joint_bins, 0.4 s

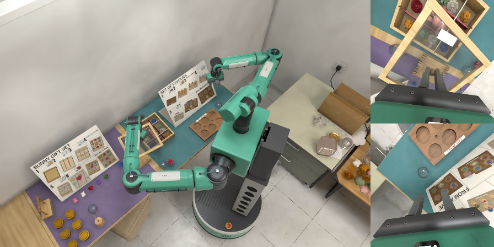R joints 97 96 -97 134 -90 91 -90, 357 -439 181, 0 1 -100, 79 61 0, 45. L joints 90 32 -95 92 90 -84 -33, 623 133 139, 0 0 -100, -100 6 0, 13. Torso joints 649. Base. Camera -29 740 1630, 25 -48 -84, -90 -44 -2

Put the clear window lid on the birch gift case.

128 128 128 128 128 128 128 103 128 112 128 120 129 129 73 0 128 128 128 128
